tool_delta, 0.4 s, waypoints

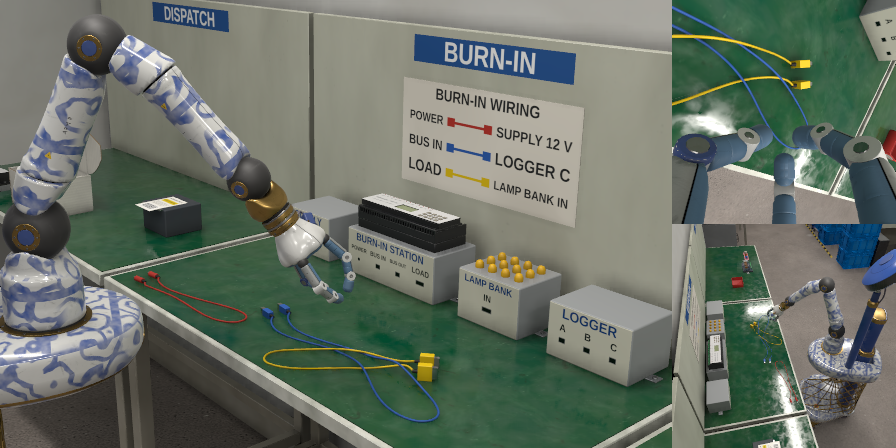R 4 606 1517, 60 80 0, 60 -45 -66, 19, tips 0 -19 145, 15 8 146, -14 8 145. Base. Camera 1572, 0 30 95, 100 0 0

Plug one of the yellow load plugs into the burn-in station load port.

R513498530485501519506t500499501i503502501m496502502 B500500500
